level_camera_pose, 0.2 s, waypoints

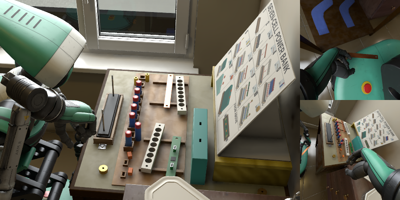R -167 693 743, 0 100 -1, 69 1 72, 18, tips 15 30 124, 24 63 125, 7 63 125, -10 40 66, -22 39 60. L -312 1425 1233, -59 64 -48, -80 -54 27, 14, tips 15 -32 125, 22 -82 126, 5 -40 110, -10 -40 66, -22 -40 59. Base. Camera 1714, 0 61 79, 100 0 0
R458673436500600499569501572018t500500500i500500500m500500500r500500500l500500500 L422856558441564452420446527014t500500500i500500500m500500500r500500500l500500500 B500500500

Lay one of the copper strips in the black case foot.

L422855559441564452420446527030t500513500i502511499m501471515
